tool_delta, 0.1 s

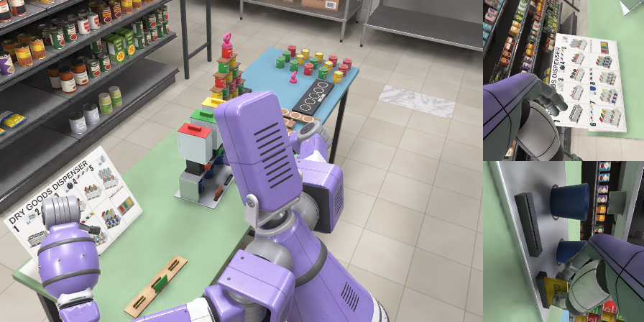R 12 1209 1482, 24 61 76, -95 -1 31, 0, tips 15 36 124, 24 52 126, 7 51 125, -10 43 55. L -450 882 767, -41 91 -6, 14 0 -99, 68, tips 15 -5 125, 24 -88 125, 7 -88 125, -10 -40 66. Base. Camera 1248, 2 63 78, 100 -3 0

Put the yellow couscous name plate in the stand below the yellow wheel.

R501500500500500500501t500499500i500502500m500502500r500499501 L500500500500500500501t500500500i500500500m500500500r500500499 B500500500
